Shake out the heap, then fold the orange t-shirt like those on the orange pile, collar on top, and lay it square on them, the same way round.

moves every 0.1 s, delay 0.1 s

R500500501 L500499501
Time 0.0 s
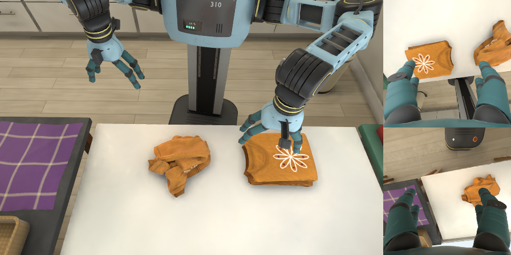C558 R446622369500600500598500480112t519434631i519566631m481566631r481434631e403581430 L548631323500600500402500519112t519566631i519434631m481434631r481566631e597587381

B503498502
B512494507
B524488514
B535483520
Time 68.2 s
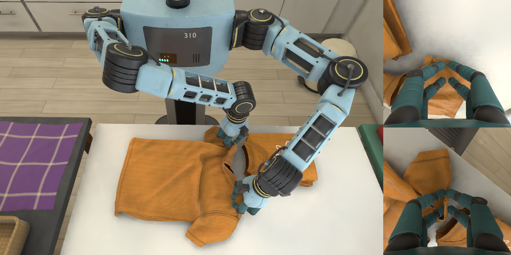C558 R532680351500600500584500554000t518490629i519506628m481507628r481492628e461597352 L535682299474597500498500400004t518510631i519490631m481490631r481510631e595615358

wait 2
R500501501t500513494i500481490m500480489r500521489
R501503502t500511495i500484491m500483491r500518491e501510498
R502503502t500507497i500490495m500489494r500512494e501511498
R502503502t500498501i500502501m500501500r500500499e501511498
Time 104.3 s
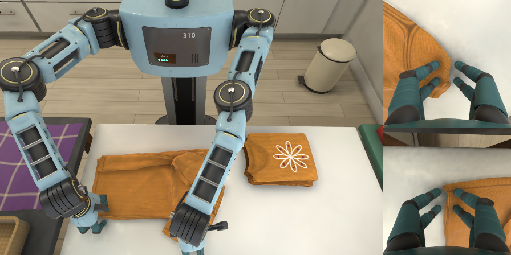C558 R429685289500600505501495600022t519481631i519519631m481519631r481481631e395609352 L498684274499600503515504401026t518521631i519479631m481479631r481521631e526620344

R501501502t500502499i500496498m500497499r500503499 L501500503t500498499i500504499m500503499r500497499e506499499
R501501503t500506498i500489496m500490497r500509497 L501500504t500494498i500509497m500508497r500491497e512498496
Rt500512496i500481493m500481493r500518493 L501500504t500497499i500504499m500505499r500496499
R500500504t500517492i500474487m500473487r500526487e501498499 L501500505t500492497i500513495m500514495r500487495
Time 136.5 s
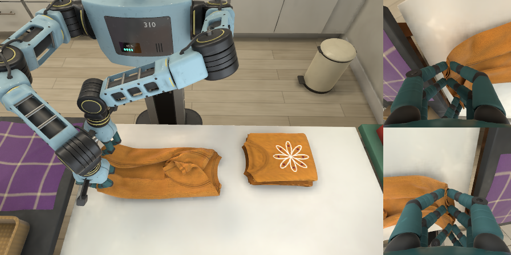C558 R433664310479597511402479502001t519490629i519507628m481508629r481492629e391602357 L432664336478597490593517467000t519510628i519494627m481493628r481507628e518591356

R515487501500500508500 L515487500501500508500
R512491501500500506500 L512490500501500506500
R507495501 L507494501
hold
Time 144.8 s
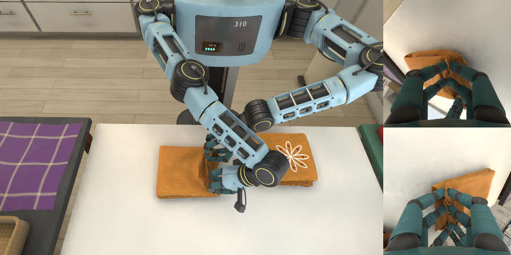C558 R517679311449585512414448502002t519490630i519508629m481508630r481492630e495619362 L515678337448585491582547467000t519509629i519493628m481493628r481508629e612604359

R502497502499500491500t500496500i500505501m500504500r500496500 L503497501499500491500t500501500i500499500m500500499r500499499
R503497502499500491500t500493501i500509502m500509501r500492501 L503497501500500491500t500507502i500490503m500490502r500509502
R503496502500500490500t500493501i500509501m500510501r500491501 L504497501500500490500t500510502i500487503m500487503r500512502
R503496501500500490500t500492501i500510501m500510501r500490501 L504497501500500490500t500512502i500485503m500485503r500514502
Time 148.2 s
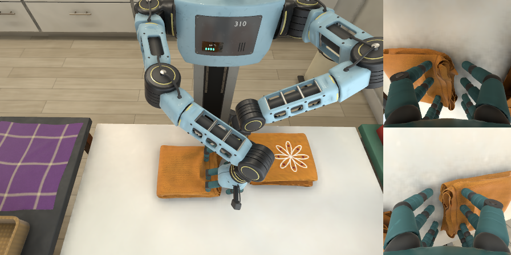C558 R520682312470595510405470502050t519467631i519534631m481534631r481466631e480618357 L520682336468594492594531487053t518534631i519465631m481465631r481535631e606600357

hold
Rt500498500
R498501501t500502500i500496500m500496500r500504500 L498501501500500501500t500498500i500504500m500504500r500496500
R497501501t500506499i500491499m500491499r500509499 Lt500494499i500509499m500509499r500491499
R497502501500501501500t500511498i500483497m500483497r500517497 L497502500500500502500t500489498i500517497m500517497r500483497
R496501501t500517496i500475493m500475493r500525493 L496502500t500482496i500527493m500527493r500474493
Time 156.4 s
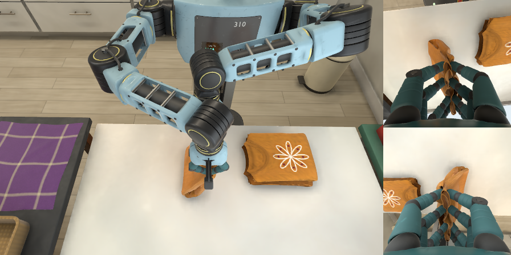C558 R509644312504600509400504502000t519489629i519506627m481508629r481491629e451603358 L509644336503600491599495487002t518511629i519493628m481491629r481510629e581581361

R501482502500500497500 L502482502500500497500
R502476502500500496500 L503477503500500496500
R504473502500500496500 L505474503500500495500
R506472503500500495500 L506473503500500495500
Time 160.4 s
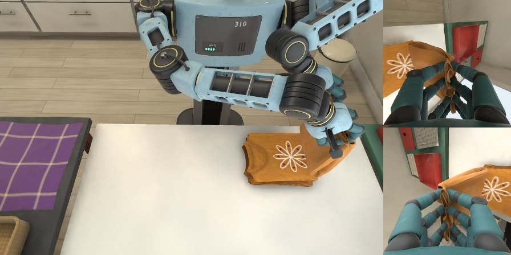C558 R588623322571570507430571502000t519489629i519505627m481507628r481490630e487606359 L588623346570570489569429488002t518512630i519494628m481492629r481510630e613561386

hold
R499499501
hold
L498499502
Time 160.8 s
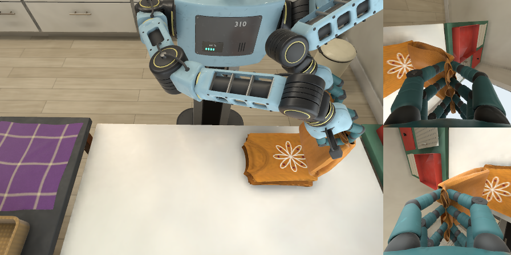C558 R588623322571570507430571502000t519489629i519505627m481507628r481490630e487606359 L588623346570570489569429488002t518512630i519494628m481492629r481510630e613561386

hold
hold
L499499501
hold
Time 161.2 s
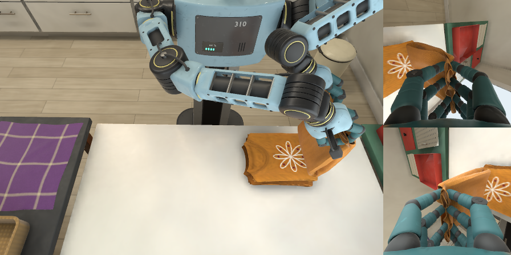C558 R588623322571570507430571502000t519489629i519505627m481507628r481490630e487606359 L588623346570570489569429488002t518512630i519493628m481492629r481510630e613561386

hold
hold
hold
hold
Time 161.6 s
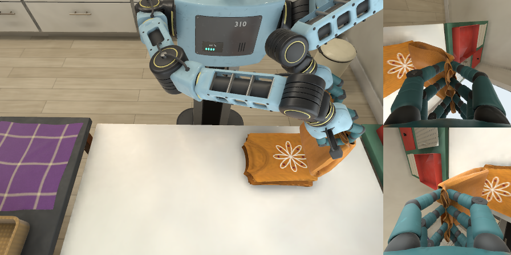C558 R588623322571570507430571502000t519489629i519505627m481507628r481490630e487606359 L588623346570570489569429488002t518512630i519494628m481492629r481510630e613561386

hold
hold
hold
hold
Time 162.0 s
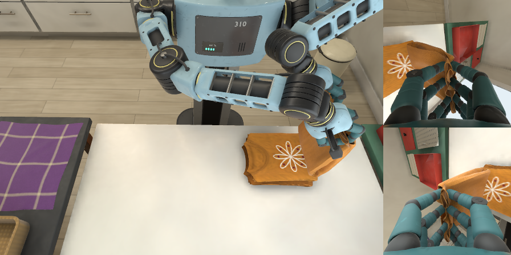C558 R588623322571570507430571502000t519489629i519505627m481507628r481490630e487606359 L588623346570570489569429488002t518512630i519494628m481492629r481510630e613561386

hold
hold
hold
hold
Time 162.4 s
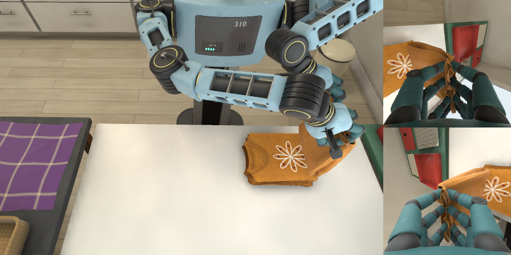C558 R588623322571570507430571502000t519489629i519505627m481507628r481490630e487606359 L588623346570570489569429488002t518512630i519493628m481492629r481510630e613561386

hold
R502500502 L502500501
R505502502499500499500 L505501502500500499500
R509504502499500498500 L509504502500500498500
R512507502500500497500 L511506502500500497500e503500501
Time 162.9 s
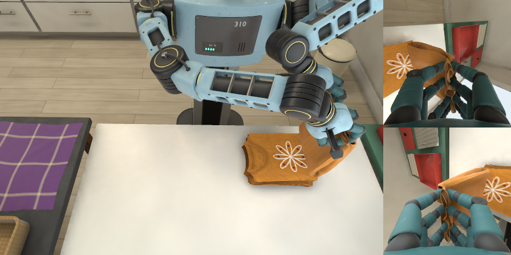C558 R589623322571570507430571502000t519489629i519505627m481507628r481490630e489606359 L589624346570570489569429488002t518512630i519494628m481492629r481510630e614561386

R511510502500500496500 L511509502500500496500
R509512501500500496500 L508511502
R505515501 L505515501500500497500
R502517501 L501517501
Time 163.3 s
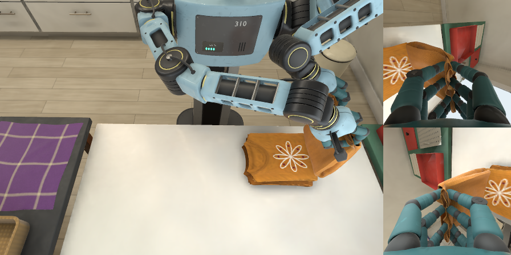C558 R593627322574567507433574502000t519489629i519505627m481507628r481490630e490609360 L593627346573567489566426488002t518512630i519494628m481492629r481510630e615562386

R499516501 L500516501
R497514501 L497513501
R493509502 L493509501
R488505502 L488506502
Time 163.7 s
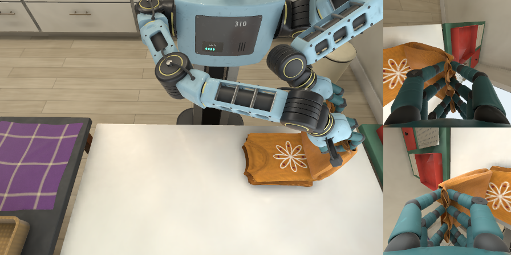C558 R593632322574566507433575502000t519489629i519505627m481507628r481490630e489612359 L593633346574566489565425488002t518512630i519494628m481492629r481510630e613563383

R481503502 L482503502
R477503502 L478503501
R476503502 L477503501
R477503502 L477503501
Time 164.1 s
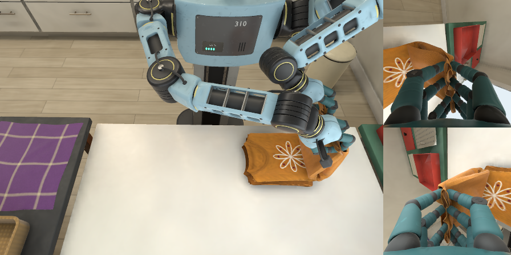C558 R587634322575566506433575502000t519489629i519505627m481507628r481490630e481614357 L587634346574566489565425488002t518512630i519494628m481492629r481510630e607563380

R480504502 L479504502500500501500
R481505502 L481505502
R482506501 L482506502
R481506501500500501500 L482506501500500501500
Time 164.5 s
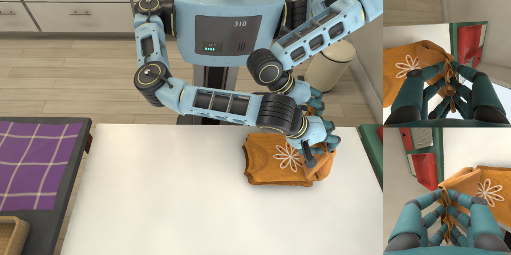C558 R581636322575566506433575502000t519489629i519505627m481507628r481490630e474616356 L580636346574567489566426488002t518512630i519494628m481492629r481510630e602563377

R482507501 L482507501
R482507502 L482507501
R483508502500500501500 L483508502500500501500
R483508502 L483508502
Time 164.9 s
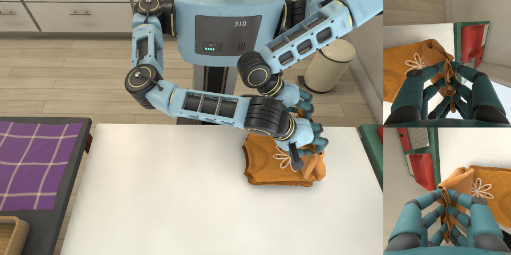C558 R575638322574567506433574502000t519489629i519505627m481507628r481490630e468618356 L574638346573567489566426488002t518512630i519494628m481492629r481510630e596564374

R484509501 L484509502
R484510501 L484510502500500501500
R485510501500499501500 L485510501
R485510502 L485511501
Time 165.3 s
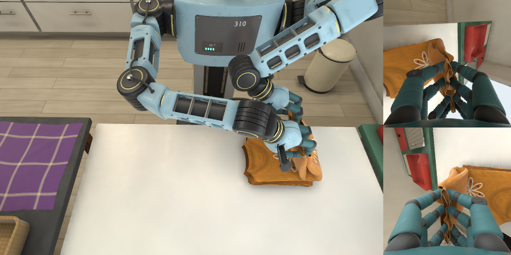C558 R569642322574568506432574502000t519489629i519505627m481507628r481490630e463620356 L569642347573568490567427488002t518512630i519494628m481492629r481510630e591566372

R486511501 L486511501
R486512502500500501500 L486512501500500501500
R487512501 L487512501
R488511501 L488511501
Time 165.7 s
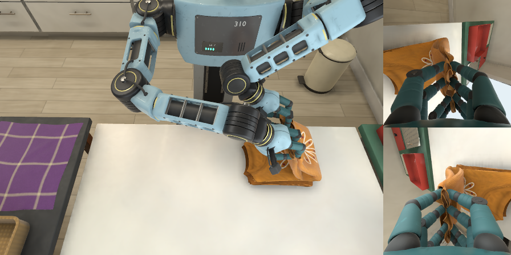C558 R564646323573568507431573502000t519489629i519505627m481507628r481490630e459623357 L564646347572568490567427488002t518512630i519494628m481492629r481510630e587568369

R490509501 L490509502500501501500
R493507502 L493507502
R496504502 L496504501
R498502501
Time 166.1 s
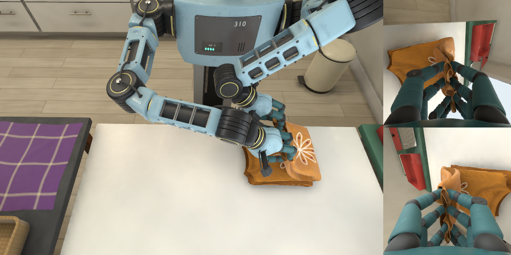C558 R561649323573569507431573502000t519489629i519505627m481507628r481490630e456624357 L561649347572569489568428487002t518512630i519493628m481492629r481510630e584570368

hold
hold
hold
hold
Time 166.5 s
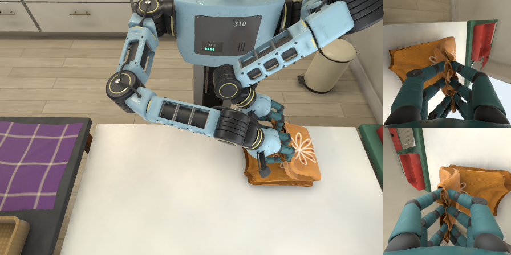C558 R561649323572569507431572502000t519489629i519505627m481507628r481490630e456624357 L561649347571569489568428487002t518512630i519493628m481492629r481510630e584570368

hold
hold
L501500501
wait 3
L500499501
hold
hold
R499501502 L499501501
R497503502 L497503501
R495506501500500501500 L495506501
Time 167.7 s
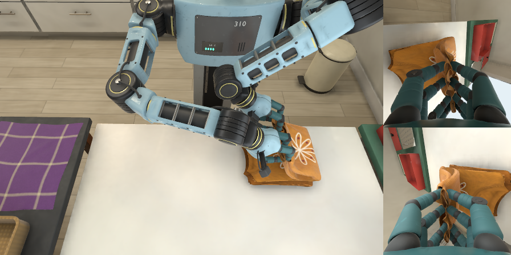C558 R561650323572569507431572502000t519489629i519505627m481507628r481490630e456625358 L560650347571569489568428487002t518512630i519493628m481492629r481510630e584570368

R493508501 L493508501
R492511501 L492511502499500501500
R492512501 L492512502
R492513501 L492513502
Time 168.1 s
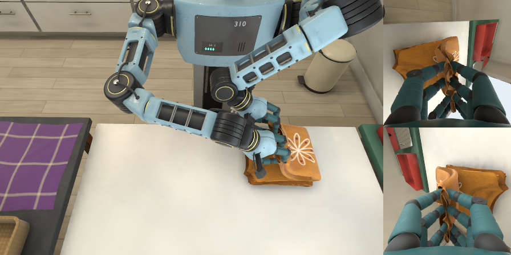C558 R558653323572569507430572502000t519489629i519505627m481507628r481490630e454626358 L558653347571569489568428488002t518512630i519493628m481492629r481510630e581572366

R492512502500500501500 L492513501500500501500
R492513501e493502502 L492513501
R492513501 L492513501
R492513501 L493513501500500501500
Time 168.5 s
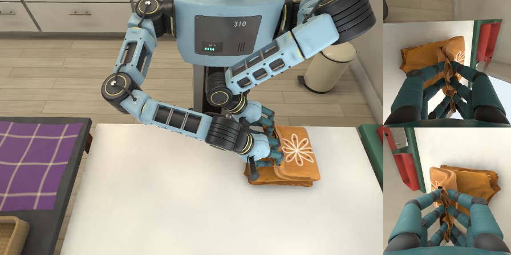C558 R555658323571570507430571502000t519489629i519505627m481507628r481490630e451627359 L555658347571570489569428488002t518512630i519493628m481492629r481510630e578575365

R493513501500500501500 L493513501
R493513501 L493513501500500502500
R493514501 L493513501
R494514502500500501500 L494513501
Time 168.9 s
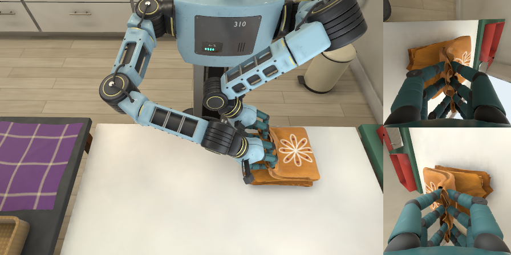C558 R553662323571570507429571502000t519489629i519505627m481507628r481490630e449629360 L553662347570571489570430488002t518512630i519493628m481492629r481510630e575578363

R494514502 L494514501500500501500
R494514501500500501500 L494514501
R494514501 L495514501
R495513501 L496514501
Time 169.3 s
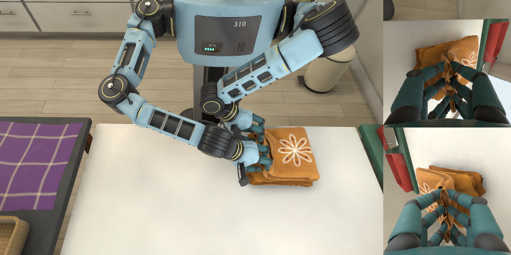C558 R551667323570571507429570502000t519489629i519505627m481507628r481490630e448631361 L550667347569571490570430488002t518512630i519493628m481492629r481510630e572581362

R496512501 L496513502
R498510501 L497510502
R499508501 L498507501
R499505501 L499504501
